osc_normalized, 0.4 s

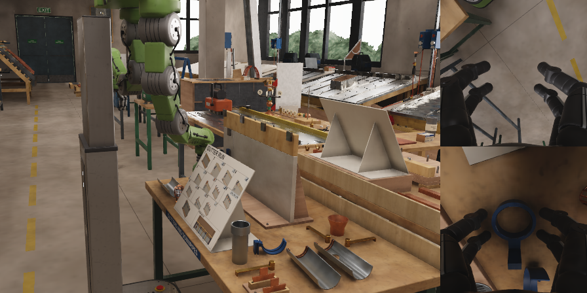R 330 63 17, 0 0 -100, -97 22 -1, 72, tips 19 -44 146, 18 44 146, -18 43 146, -18 -44 146. L 32 589 345, -1 0 -100, -82 57 0, 66, tips 19 41 146, 18 -41 146, -18 -40 147, -18 41 147. Base. Camera -281 -1626 647, 37 90 -22, 93 -37 2

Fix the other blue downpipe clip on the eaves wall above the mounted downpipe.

[0.000, 0.000, 0.000, 0.000, 0.000, 0.000, 0.15, 0.000, 0.071, 0.000, 0.000, -0.068, 0.000, 0.000, -0.068, 0.000, 0.000, 0.069, 0.001, -0.002, -0.002, 0.001, 0.000, 0.000, 0.000, -0.04, 0.000, 0.000, 0.000, 0.000, 0.000, 0.000, 0.000, 0.000, 0.000, 0.000, 0.000, 0.000, 0.000, 0.000, 0.000]
